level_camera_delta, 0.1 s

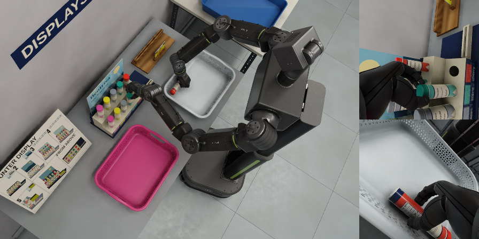R 236 1608 850, -21 97 14, 82 25 -52, 34, tips 13 16 105, 20 62 105, 6 62 105, -8 34 55, -18 33 50. L -41 1474 691, -43 89 -18, 41 1 -91, 23, tips 13 -20 104, 20 -55 105, 5 -58 105, -8 -35 47, -18 -35 43. Base. Camera 1641, 13 93 36, 99 -14 0

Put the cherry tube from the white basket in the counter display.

R500500500500500500501t499500499m499500500r500500500l499501500 L500502500500500500485t502480494i499508498m500512495r500501501l500500500 B500500500
